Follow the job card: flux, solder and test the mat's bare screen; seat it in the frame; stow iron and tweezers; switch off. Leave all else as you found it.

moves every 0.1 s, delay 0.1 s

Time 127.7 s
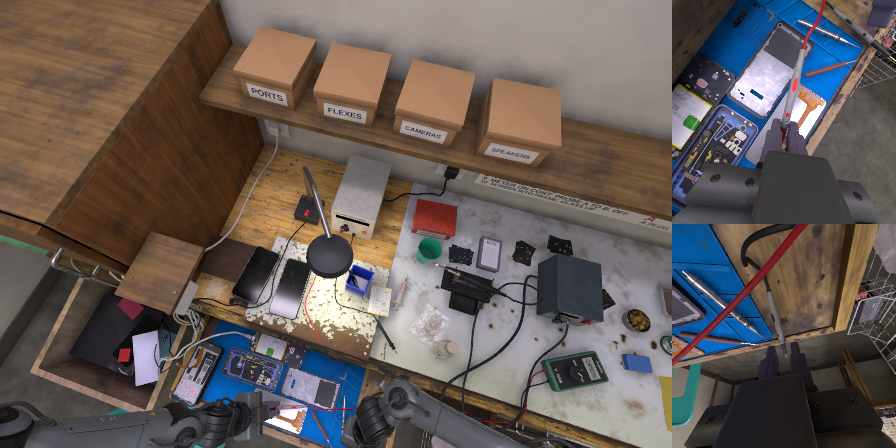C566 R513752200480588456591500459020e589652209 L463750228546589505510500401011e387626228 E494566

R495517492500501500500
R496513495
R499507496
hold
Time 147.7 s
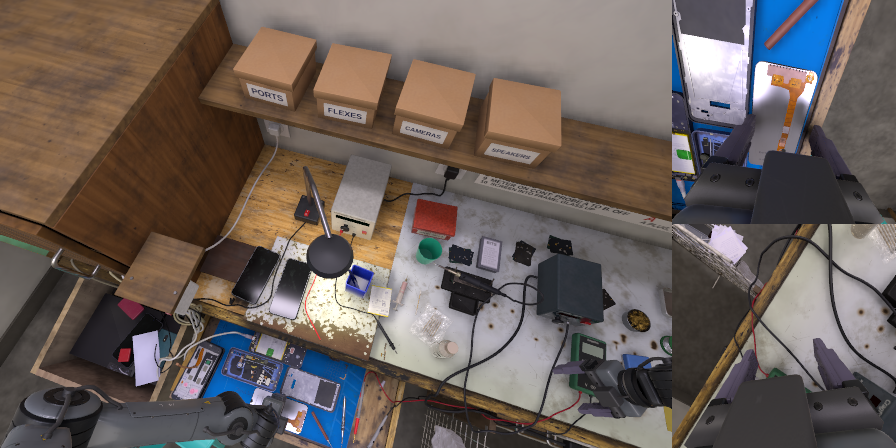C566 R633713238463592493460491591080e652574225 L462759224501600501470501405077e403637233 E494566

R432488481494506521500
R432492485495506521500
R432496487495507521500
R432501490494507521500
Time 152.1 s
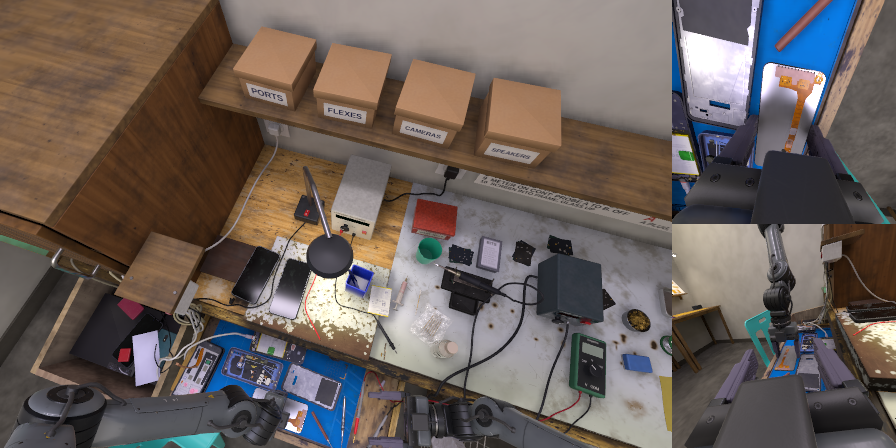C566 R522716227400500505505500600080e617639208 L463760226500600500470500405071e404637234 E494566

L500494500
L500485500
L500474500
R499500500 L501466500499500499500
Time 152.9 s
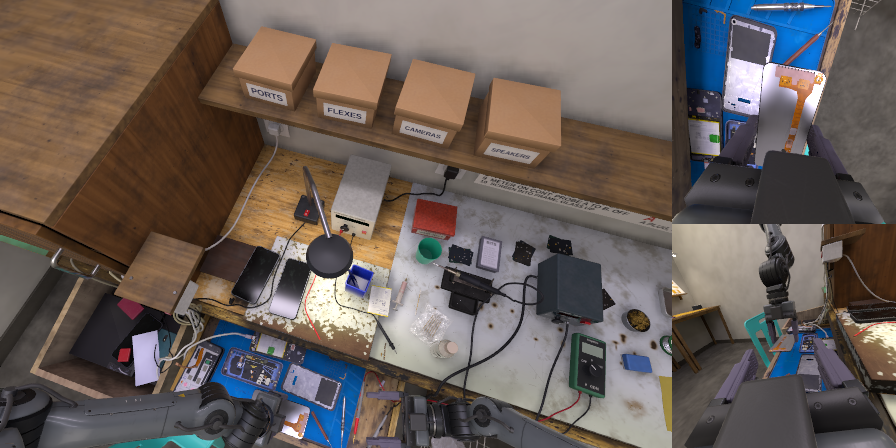C566 R520716227400500505505500600080e616639208 L468738226524597495473502404071e388625233 E494566

R485500500 L520477501495495465500e476481483
R483500500 L521476501495495464500e483488484
R481501501 L520475502494495464500
R480500501 L519473502494495464500
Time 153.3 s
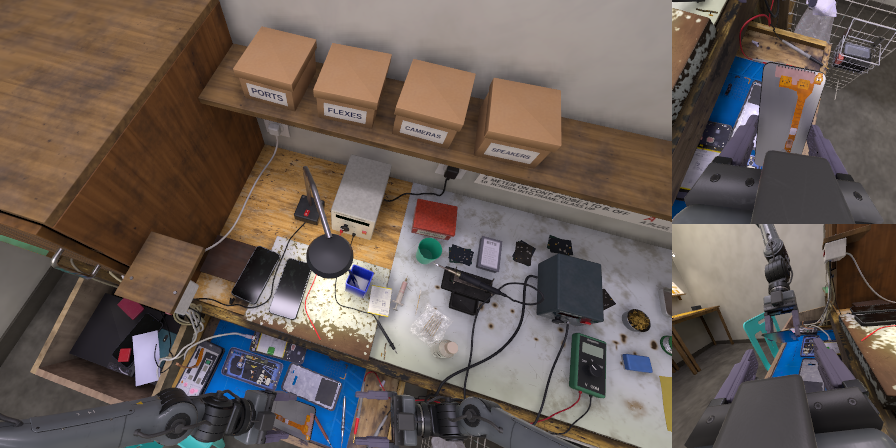C566 R512716227400500505505500600080e613642208 L477727227570571491482505402071e380619226 E494566

R480500501 L519472502494495465500
R483500500 L518472502494495465500
R487501501 L516473502495495466500
R490500501 L514475502495496469500
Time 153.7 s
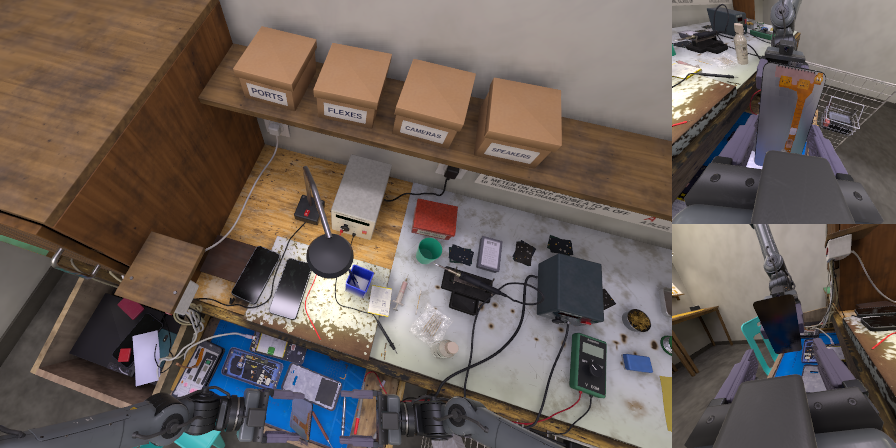C566 R505716228400500505505500600080e608644208 L485715228596525493492503400071e383625221 E494566

R492500500 L510480501496497477500
R495500500 L506487501498498485500
L503494500499499492500
hold
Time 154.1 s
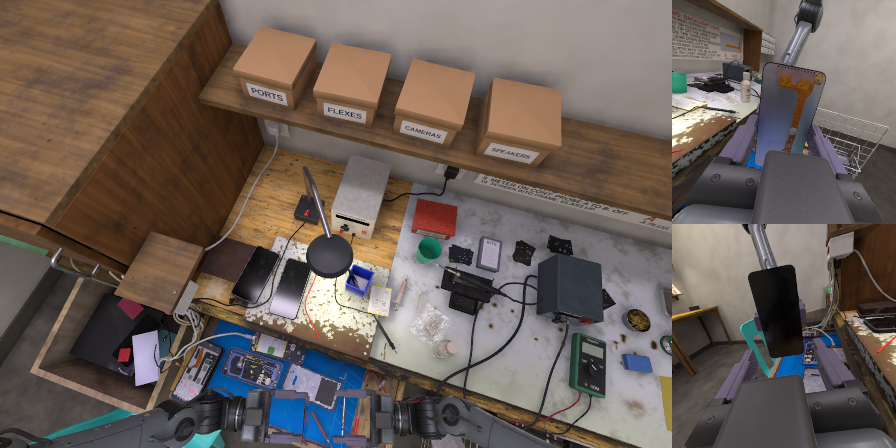C566 R502716228400500505505500600080e607645208 L488709228600500495495500400071e388631218 E494566

hold
hold
hold
hold
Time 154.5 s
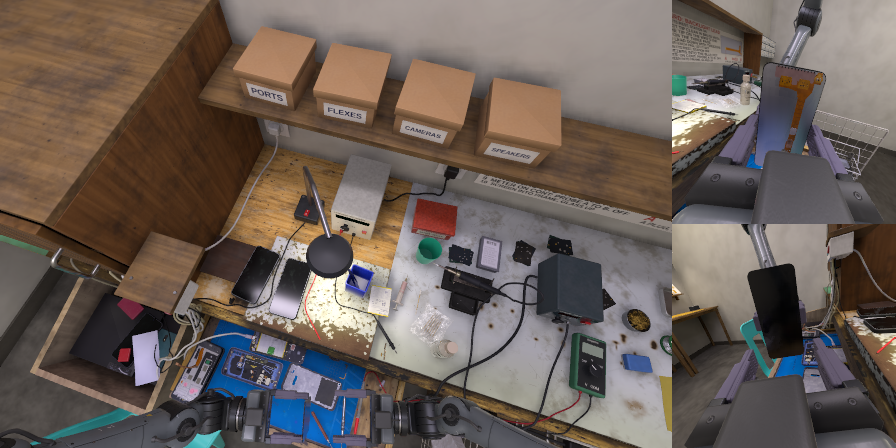C566 R502716228400500505505500600080e607645208 L488709228600500495495500400071e388631218 E494566

hold
hold
R491500500
R481500500
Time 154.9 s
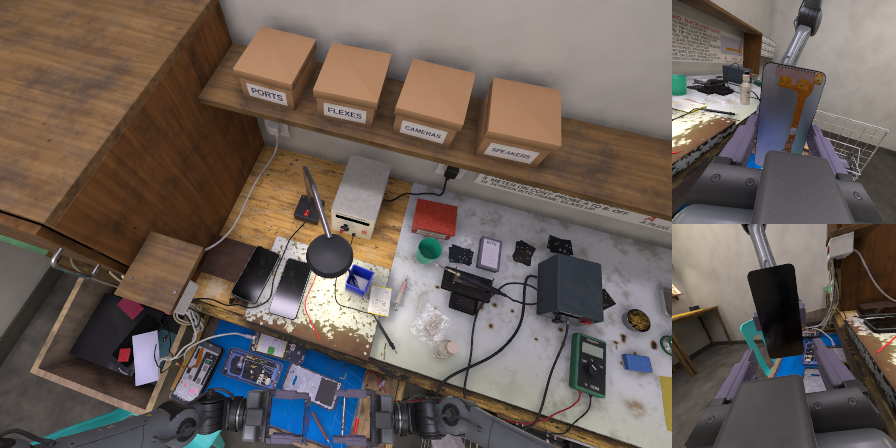C566 R501716228400500505505500600080e606645208 L488709228600500495495500400071e388631218 E494566

R474500500499500500500
R474500500
R480500501
R487500501
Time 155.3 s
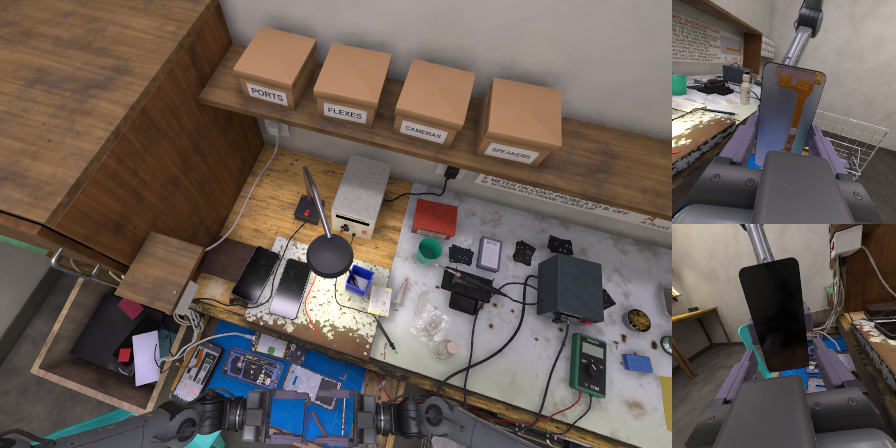C566 R490716228400500505505501600080e600648208 L488709228600500495495500400071e388631218 E494566

R491500500
R492500500
hold
hold
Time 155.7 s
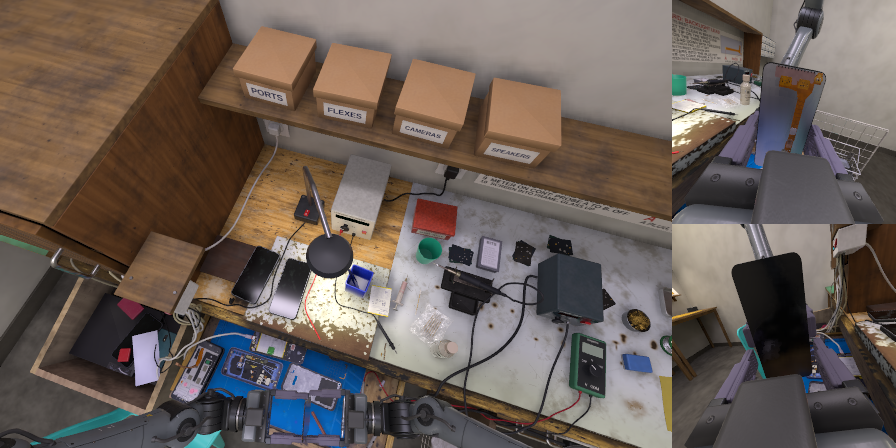C566 R487716228400500505505501600080e598649208 L488709228600500495495500400071e388631218 E494566

R500500500500500500496
R500500500
hold
R500500500500500500496
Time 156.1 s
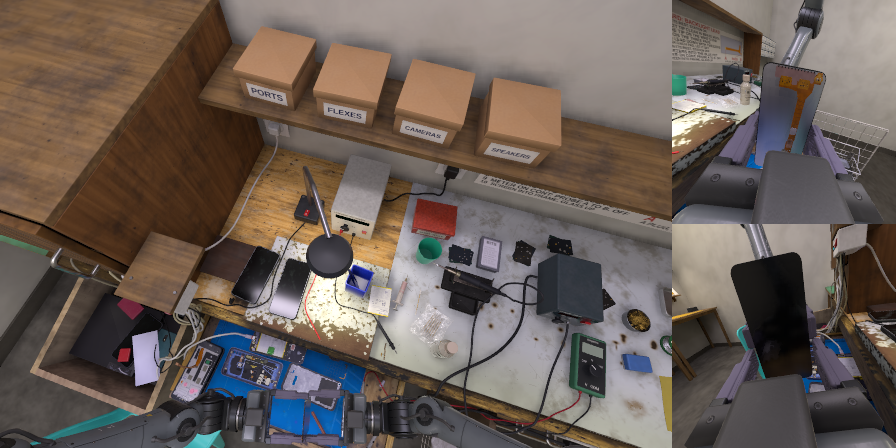C566 R487716228400500505505501600076e598649208 L488709228600500495495500400071e388631218 E494566

R500500500500500500496
R500500500500500500496
R500500500500501500496
hold
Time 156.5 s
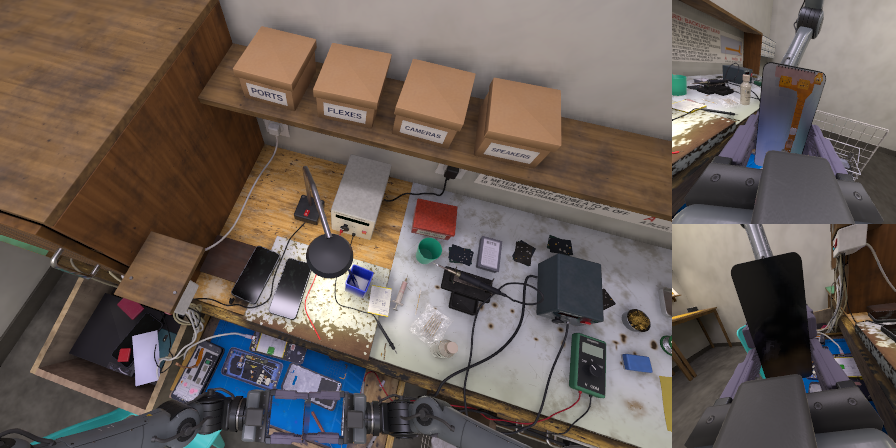C566 R487716228400500505505501600071e598649208 L488709228600500495495500400071e388631218 E494566

R500500500500500500496 L500500500500499500500
hold
hold
L500500500500500500513
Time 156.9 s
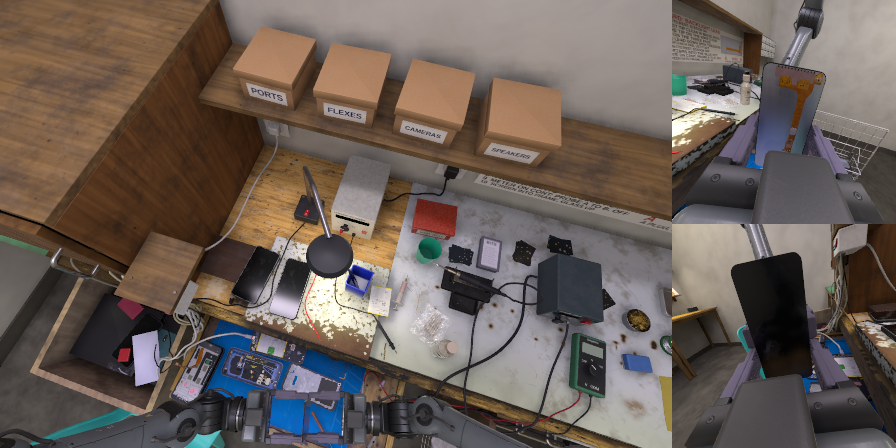C566 R487716228400500504504501600071e598649208 L488709228600500495495500400071e388631218 E494566

hold
hold
hold
hold
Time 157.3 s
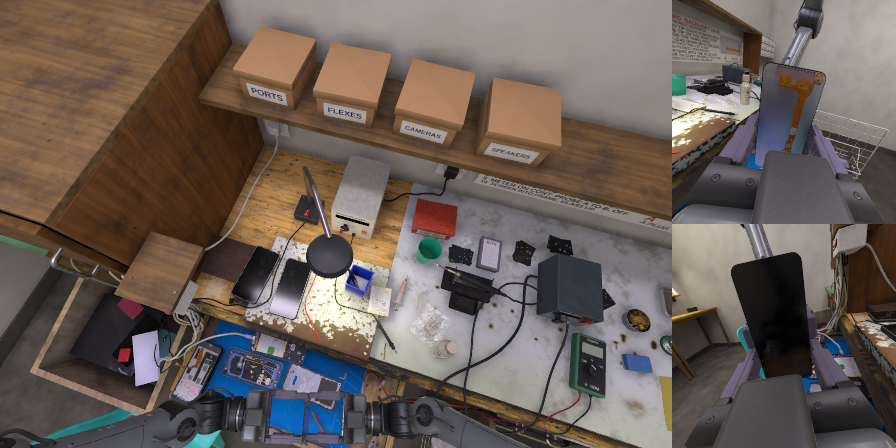C566 R487716228400500505505501600071e598649208 L488709228600500495495500400083e388631218 E494566

hold
L494500501
L484500501
L470500502
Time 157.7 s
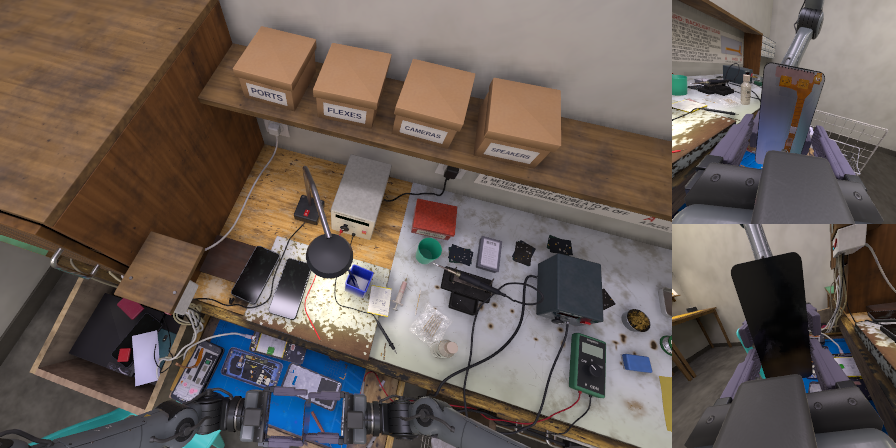C566 R487716228400500505505501600071e598649208 L485709228600500495495500400084e387630218 E494566

L455499502500500501500
R500502501499501497500 L451501503501501508500
R499506503498501492500 L456504503503503521500e471460509
R499512505497502485500 L461505503503504529500e469451510
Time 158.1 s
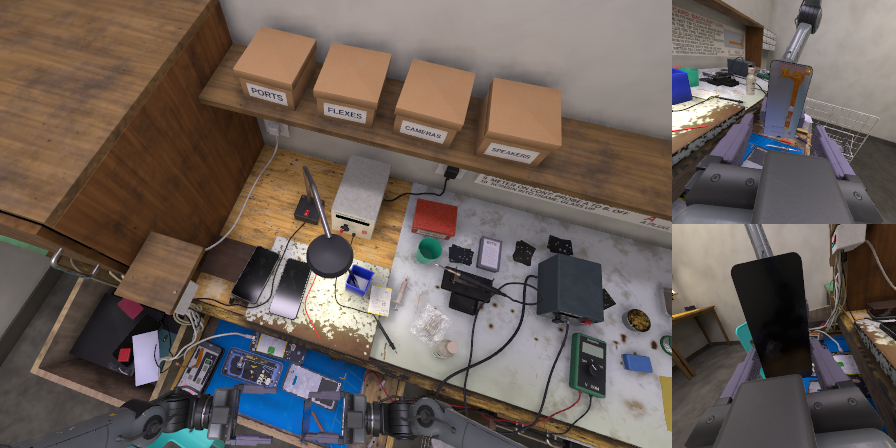C566 R487718228400506506506502600071e599648206 L465709229599516494493501400084e377618219 E494566

R498518507496503478500 L461505503504505532500
R499523507495504472500 L460505501504506532500
R501525508494505469500 L460504502504505532500
R501525508494505469500 L461504504503505531500
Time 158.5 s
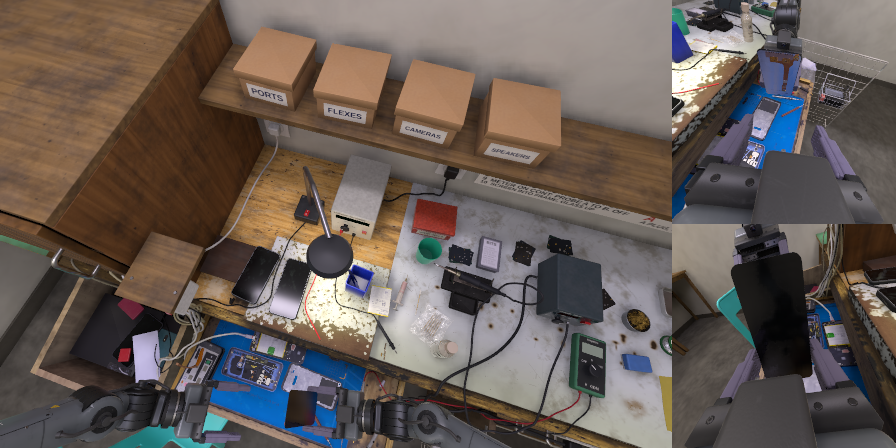C566 R486727232411544509513506599071e601647200 L448712231579561490485502401084e367598218 E494566

R502524508494505468500 L462503504503505529500
R503524508493505468500 L468502504503504524500
R504523507493505468500 L477501503502502517500
R504522507494505467500 L488501502501501510500
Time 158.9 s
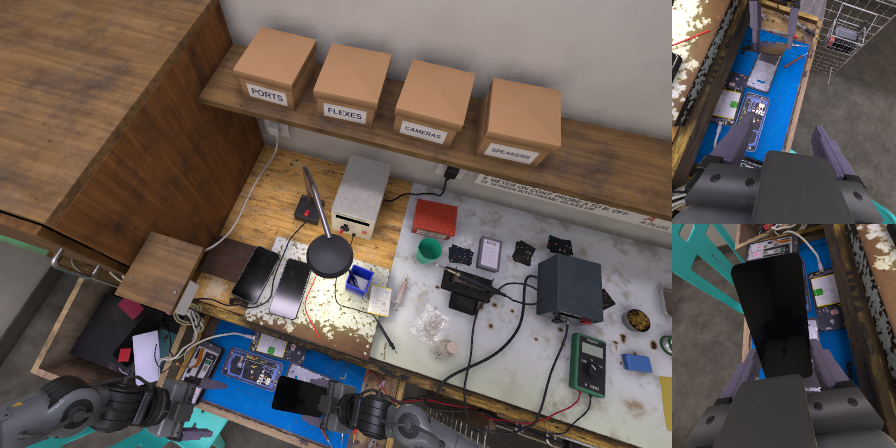C566 R487738235442581508524507597071e592650199 L434712232552585489479500402084e364591215 E494566

R505522507494505467500 L495501501
R504520506494504469500
R505517506494504471500
R504513505495503476500
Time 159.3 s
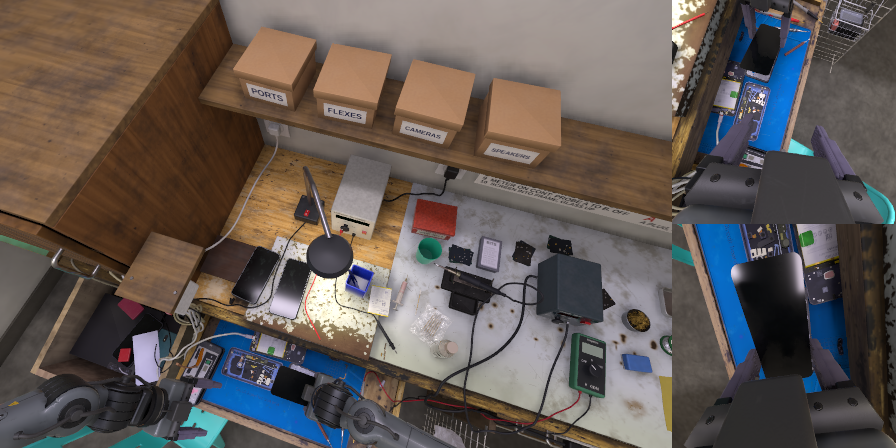C566 R489746238486599502534503594071e574654207 L432713232549587489479500402084e364590214 E494566

R503509503497502483500
R503505502498501490500
hold
hold
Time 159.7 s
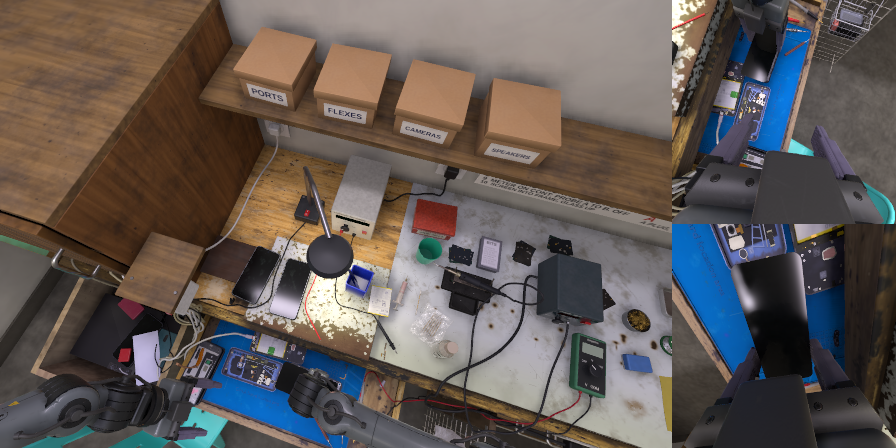C566 R490749239503600499536500593071e565655212 L432713233549587489479500402084e364590214 E494566

hold
hold
hold
R505511498
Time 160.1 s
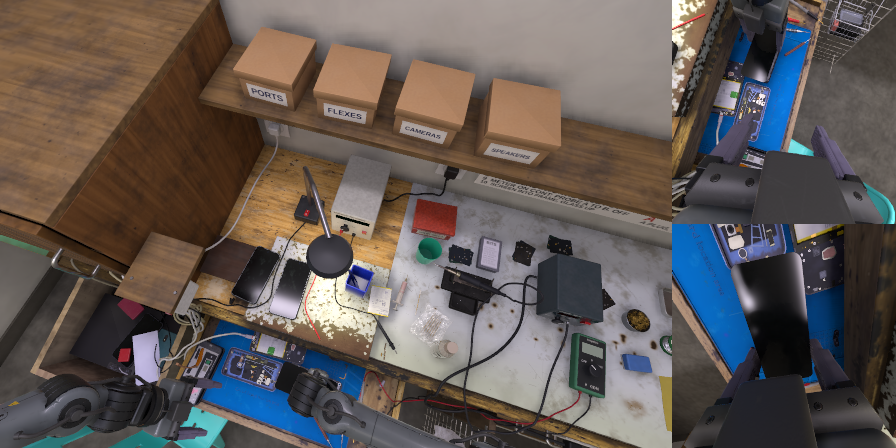C566 R490749239503600499536500593071e565655212 L432713233549587489479500402084e364590214 E494566

R509520496
R508519497
R504514499
R501509500
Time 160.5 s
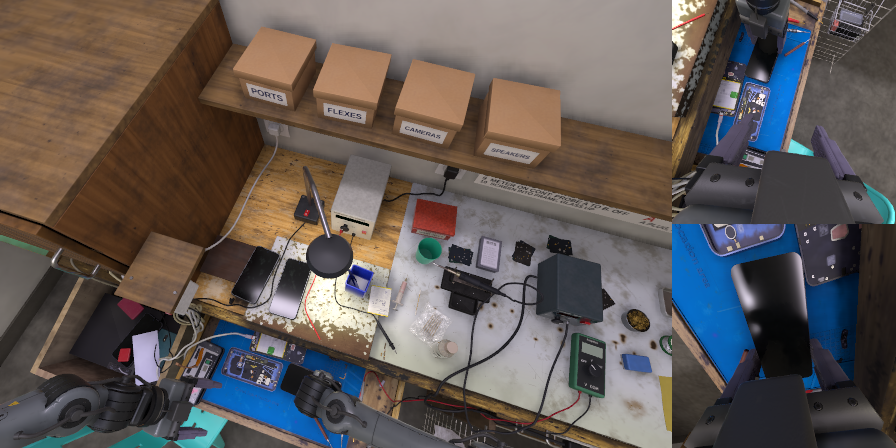C566 R493757238503600499536500593071e564654212 L432713232549587489479500402084e364590215 E494566

R500506500
hold
R500501500500500499511
hold
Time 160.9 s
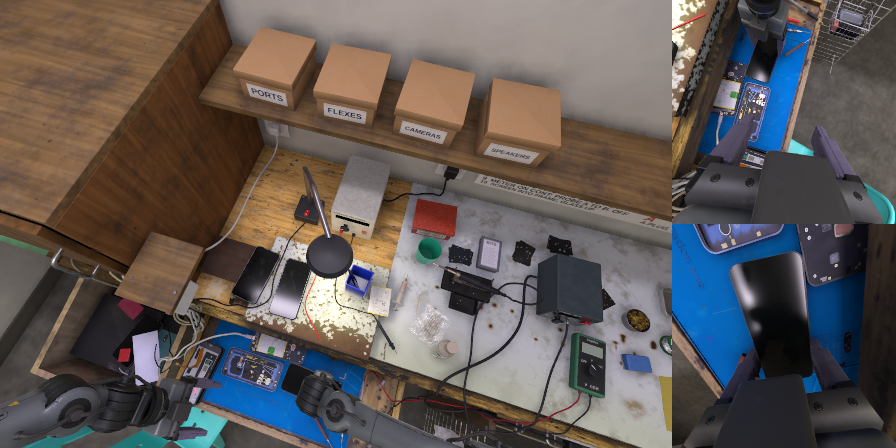C566 R493758238503600499536500593071e563654212 L433713233549587489479500402084e364590215 E494566

hold
hold
hold
hold
